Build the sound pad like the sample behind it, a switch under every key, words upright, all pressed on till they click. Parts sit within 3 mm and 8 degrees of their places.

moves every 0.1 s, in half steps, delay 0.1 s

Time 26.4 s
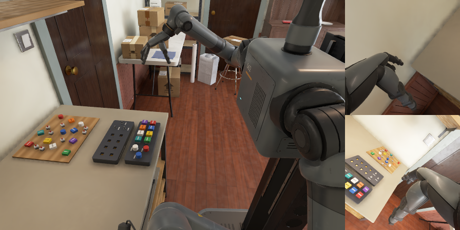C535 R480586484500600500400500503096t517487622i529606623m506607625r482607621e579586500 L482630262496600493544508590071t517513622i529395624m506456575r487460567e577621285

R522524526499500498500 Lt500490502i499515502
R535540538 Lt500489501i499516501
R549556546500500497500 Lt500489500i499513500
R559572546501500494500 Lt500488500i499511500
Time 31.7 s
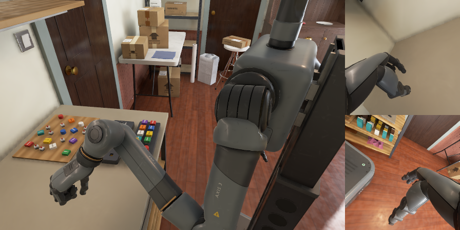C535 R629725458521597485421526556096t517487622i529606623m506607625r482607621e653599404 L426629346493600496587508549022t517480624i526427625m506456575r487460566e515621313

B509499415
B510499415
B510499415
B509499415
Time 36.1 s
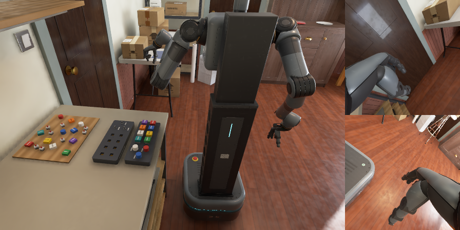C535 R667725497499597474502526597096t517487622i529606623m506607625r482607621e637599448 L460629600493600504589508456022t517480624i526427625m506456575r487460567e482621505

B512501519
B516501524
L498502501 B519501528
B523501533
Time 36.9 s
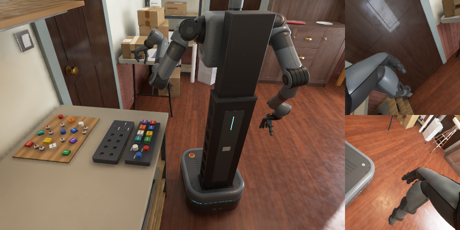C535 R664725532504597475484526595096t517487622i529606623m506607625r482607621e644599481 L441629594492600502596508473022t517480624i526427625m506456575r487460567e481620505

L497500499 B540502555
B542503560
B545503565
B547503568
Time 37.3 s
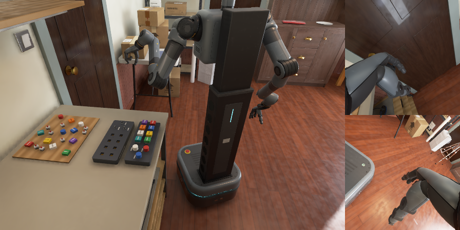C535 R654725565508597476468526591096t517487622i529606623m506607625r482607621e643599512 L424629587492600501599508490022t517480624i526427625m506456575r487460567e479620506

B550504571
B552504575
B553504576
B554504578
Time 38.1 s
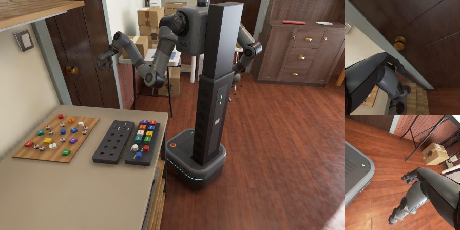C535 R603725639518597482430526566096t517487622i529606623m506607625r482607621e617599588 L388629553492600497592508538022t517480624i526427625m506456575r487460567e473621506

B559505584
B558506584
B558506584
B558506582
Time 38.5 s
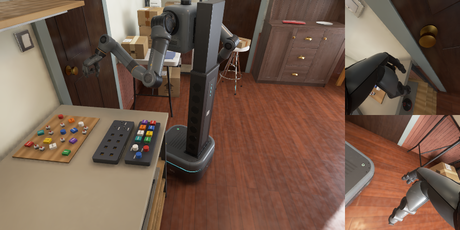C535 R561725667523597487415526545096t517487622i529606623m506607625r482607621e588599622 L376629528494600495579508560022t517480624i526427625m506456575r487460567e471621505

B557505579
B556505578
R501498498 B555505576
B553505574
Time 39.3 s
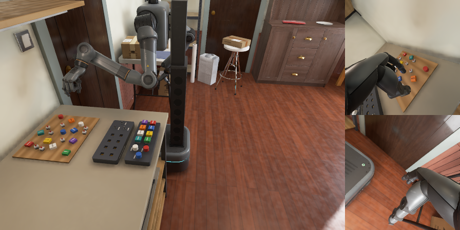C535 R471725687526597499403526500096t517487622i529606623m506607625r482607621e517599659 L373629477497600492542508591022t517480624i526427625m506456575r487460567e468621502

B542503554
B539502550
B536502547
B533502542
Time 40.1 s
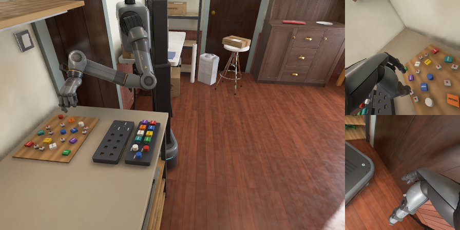C535 R412725676525597508408526470096t517487622i529606623m506607625r482607621e467599664 L383630446499600492512508599022t517480624i526427625m506456575r487460567e465621499

L501498502500502500500 B516500518
B512500515
B508500511
B504500507
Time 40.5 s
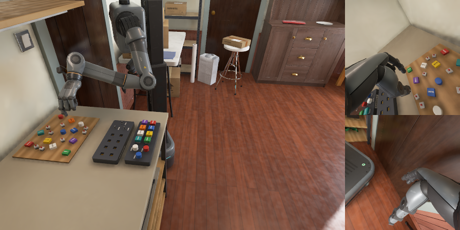C535 R402725672524597509410526465096t517487622i529606623m506607625r482607621e458599663 L385630441500600492507508599022t517480624i526427625m506456575r487460567e464621498

hold
hold
hold
hold
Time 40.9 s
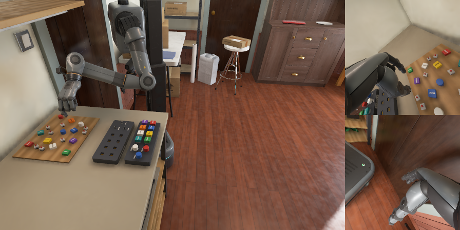C535 R401725671524597509410526465096t517487622i529606623m506607625r482607621e458599663 L385629440500600492506508599022t517480624i526427625m506456575r487460567e464621498

hold
hold
L500500500
hold
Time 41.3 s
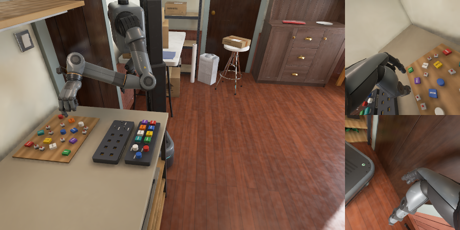C535 R400725671524597509410526464096t517487622i529606623m506607625r482607621e458599663 L386629440500600492506508599022t517480624i526427625m506456575r487460567e465621498

hold
L496500493500510500500
L494502483502522500500
L492504475504542499500
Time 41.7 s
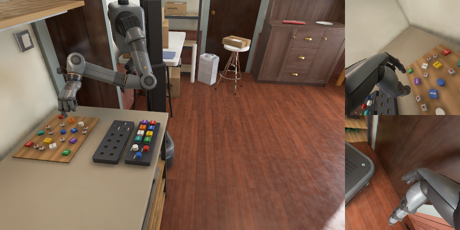C535 R400725671524597509410526464096t517487622i529606623m506607625r482607621e457599663 L385630438499600493514508599022t517480624i526427625m506456575r487460567e466620497

L491508471504558499500
L499512478504570499500
L505520488503576497500
L515528503503578497500
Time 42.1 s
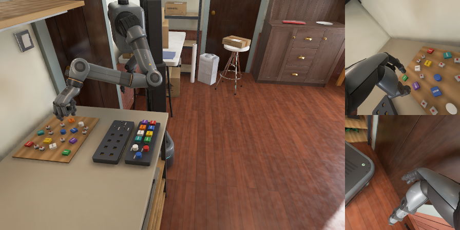C535 R400725671524597509410526464096t517487622i529606623m506607625r482607621e457599663 L385633434499600497559503581022t517480624i526427625m506456575r487460567e476614495

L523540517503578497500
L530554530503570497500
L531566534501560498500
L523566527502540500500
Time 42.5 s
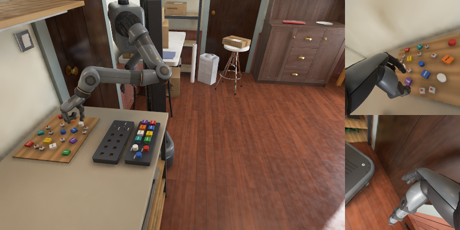C535 R400725671524597509410526464096t517487622i529606623m506607625r482607621e457599663 L390644439500600499592500540022t517480624i526427625m506456575r487460567e487606496

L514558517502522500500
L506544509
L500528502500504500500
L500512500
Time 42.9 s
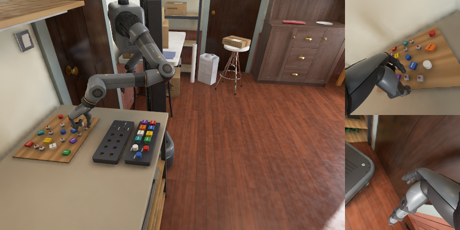C535 R400725671524597509410526464096t517487622i529606623m506607625r482607621e457599663 L392654441500600500595500530022t517480624i526427625m506456575r487460567e489606497

hold
hold
L500490500
L498484499
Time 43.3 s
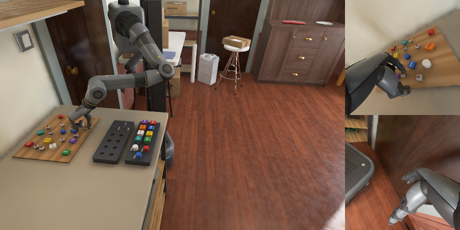C535 R400725671524597509410526464096t517487622i529606623m506607625r482607621e458599663 L392653441500600500595500530022t517480624i526427625m506456575r487460567e489606497

L483486490
L468494477
L463502474
L468508477
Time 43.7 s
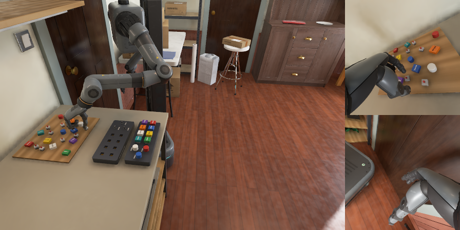C535 R400725671524597509410526464096t517487622i529606623m506607625r482607621e458599663 L387652438500600500595500530022t517480624i526427625m506456575r487460567e484607492

L480510486
L490510494
hold
hold
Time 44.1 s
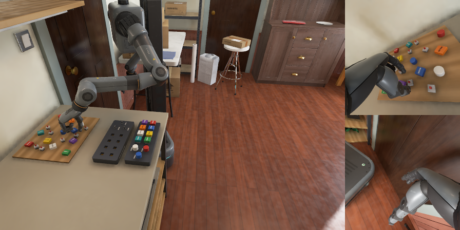C535 R400725671524597509410526464096t517487622i529606623m506607625r482607621e458599663 L384654436500600500595500530022t517480624i526427625m506456575r487460567e481607491

hold
L500512498
L500522498
L500526500
L500524500
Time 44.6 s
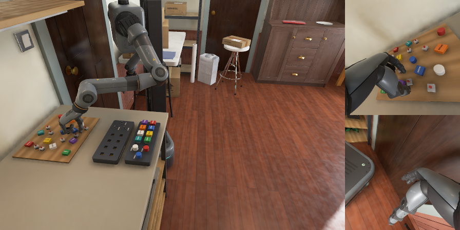C535 R400725671524597509410526464096t517487622i529606623m506607625r482607621e457599663 L384657435500600500595500530022t517480624i526427625m506456575r487460567e481608491

L500520500
L500514500
L500512500
L500510500
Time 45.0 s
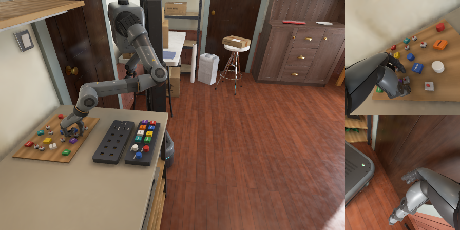C535 R400725671524597509410526464096t517487622i529606623m506607625r482607621e457599663 L384661435500600500595500530022t517480624i526427625m506456575r487460567e480609492

L500510500
L500514500
hold
hold
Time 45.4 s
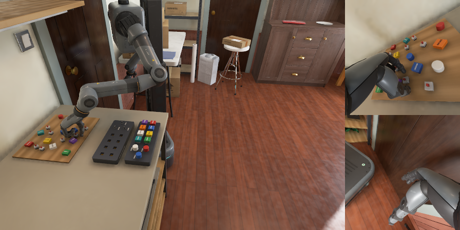C535 R400725672524597509410526464096t517487622i529606623m506607625r482607621e457599663 L383661435500600500595500530023t517481623i526427625m506456575r487460567e480609492

L502508501
L503504503
L503502503
L502498501
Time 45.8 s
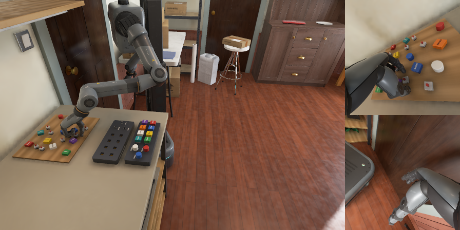C535 R400725671524597509410526464096t517487622i529606623m506607625r482607621e457599663 L384661436500600500595500530022t516480623i526427625m506456575r487460567e480609492

L500498502
hold
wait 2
Lt500495500i500505500
Lt500489500i499511500
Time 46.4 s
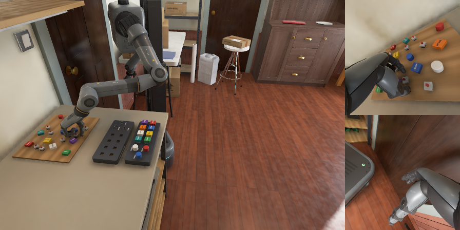C535 R400725671524597509410526464096t517487622i529606623m506607625r482607621e458599663 L384661436500600500595500530023t517480623i526427625m506456575r487460567e480609492

Lt500488500i499512500
Lt500489500i499512500
Lt500492500i499506500
Lt500501500i500501500
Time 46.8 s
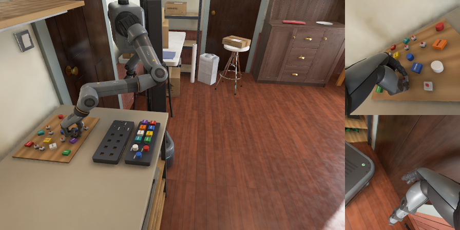C535 R400725671524597509410526464096t517487622i529606623m506607625r482607621e458599663 L384661436500600500595500530005t517469624i525439625m506456575r487460567e480609492

Lt501498499i500505498m500500499r500500499
Lt501494497i499509496m500500497r500500497
Lt501490497i499511496
Li499509497m500500497r500500497
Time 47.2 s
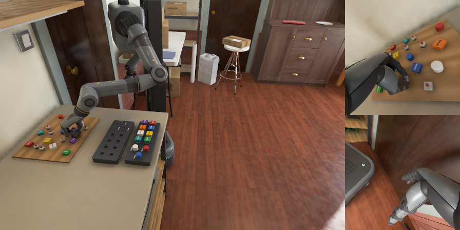C535 R400725671524597509410526464096t517487622i529606623m506607625r482607621e457599663 L384661436500600500595500530004t516469623i525441624m506456573r487460565e480609492

L500492500t502489497m500500497r500500497
L500478500i499509497m500500497r500500497
L507456494m500500497r500500497
L521434485
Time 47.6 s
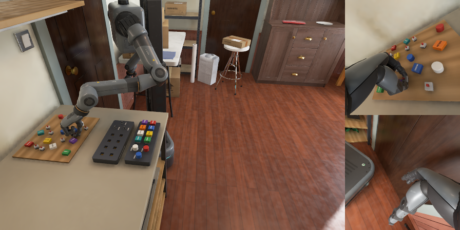C535 R400725671524597509410526464096t517487622i529606623m506607625r482607621e458599663 L384657436500600500595500530003t516468623i525441625m506456570r487460562e481608491

L540428470500502500500t503491498m500500497r500500497
L561436455500504500500
L575452443500506500500
L581468435502506500500m500500497r500499498
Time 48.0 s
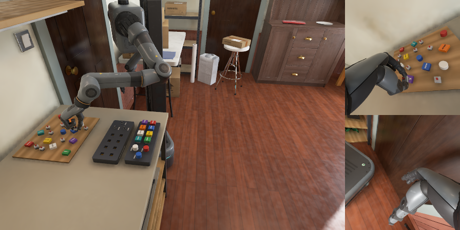C535 R400725671524597509410526464096t517487622i529606623m506607625r482607621e457599663 L394643428500600499596500528004t516468623i525441625m506456567r487460559e488600489

L585482433502506500500
L586494430500506498500
L585508434500506498500m500499498r500499499
L580520438
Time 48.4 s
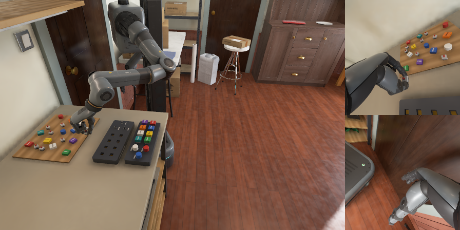C535 R400725671524597509410526464096t517487622i529606623m506607625r482607621e457599663 L413640413500600500597500524004t516468623i525441625m506456564r487459557e490596487

L566532447500504500500
L545542463
L524542480
L509532494
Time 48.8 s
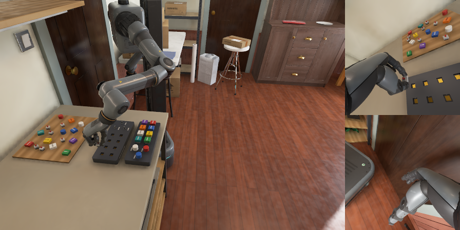C535 R400725671524597509410526464096t517487622i529606623m506607625r482607621e457599663 L425648404499600501598500521004t516468623i525441625m506455563r487458557e488596485

L502520500
hold
hold
hold
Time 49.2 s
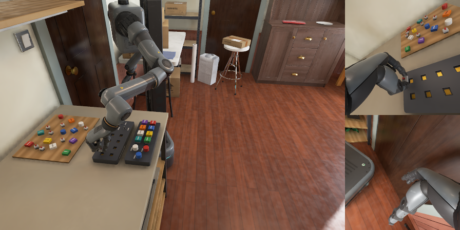C535 R400725671524597509410526464096t517487622i529606623m506607625r482607621e457599663 L426651403500600500598500521004t516468623i525441625m506455563r487458557e487597485

L497506505
L496514507500502500500
L497514505
L499510502
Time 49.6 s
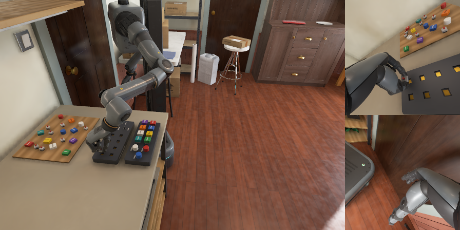C535 R400725671524597509410526464096t517487622i529606623m506607625r482607621e458599663 L425654404500600500598500520004t516468623i525441625m506455563r487458557e487598486

L498506500
hold
hold
hold
L500504500
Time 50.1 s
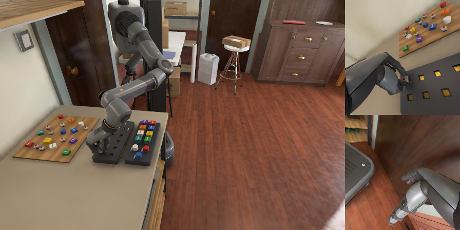C535 R400725671524597509410526464096t517487622i529606623m506607625r482607621e458599663 L425654404500600500598500520004t516468623i525441625m506455563r487458557e487598486

L500508500
L500508502
L500504502
L500502500
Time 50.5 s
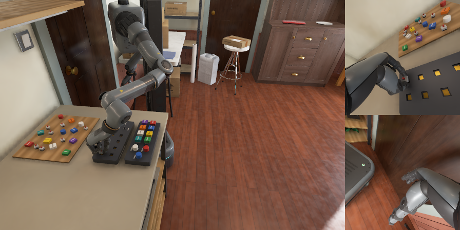C535 R400725671524597509410526464096t517487622i529606623m506607625r482607621e457599663 L425656405500600500598500520004t516468623i525441625m506455563r487458557e487599486

hold
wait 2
Lt501495499i499505499r500499500
Lt499500500i500501500r500500499
Lt500501500i500499500r500501500
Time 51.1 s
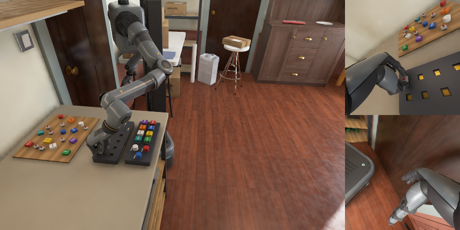C535 R400725671524597509410526464096t517487622i529606623m506607625r482607621e457599663 L425656404500600500598500520005t516469623i525440625m506455563r487458556e486599486

Lt500502500i500498500r500501500
Lt501502500
Lt500503500i500497500
Lt500503500i500496500m500500501r500500501
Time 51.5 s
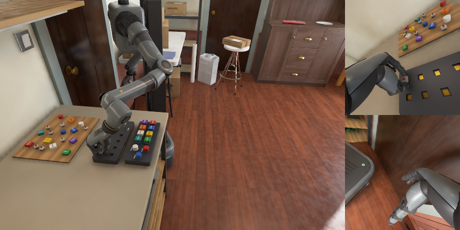C535 R400725671524597509410526464096t517487622i529606623m506607625r482607621e457599663 L425656404500600500598500520008t516471623i525438625m506455563r487459556e486599486

Lt500502500m500501505r500501505
Lm500500506
Li500499500m500500506r500502506
L500494500499498502500m500500506r500500506
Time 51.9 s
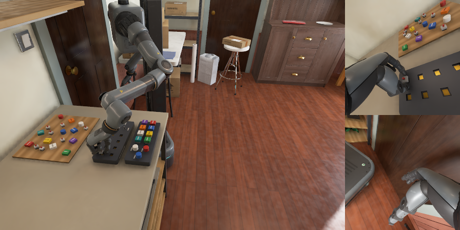C535 R400725671524597509410526464096t517487622i529606623m506607625r482607621e457599663 L425656404500600500598500520012t516473623i525435625m506455568r487460561e486599486

L500480502498496507500m500500505
L500474502498496507500m500501505r500499503
L500474502t501500500
L500484500r500500501
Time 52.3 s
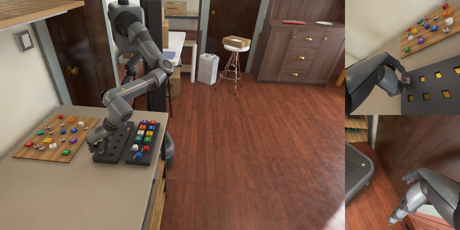C535 R400725671524597509410526464096t517487622i529606623m506607625r482607621e457599663 L425652405496600498597504523012t516473623i525434625m506456574r487460566e488599488

L500494500
hold
hold
L500498500
